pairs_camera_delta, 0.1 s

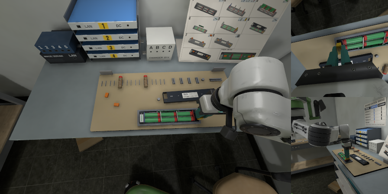R 216 65 415, 0 43 90, -100 2 -1, 14. Base. Head 18 65. Camera 472, 0 -42 -91

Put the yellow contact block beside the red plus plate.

position x=-3 y=+6 z=+12 rotation rx=+0.1 ry=-0.5 rz=-0.7 grip=-4 | base forward=+0 left=+0 turn_left=+0.0
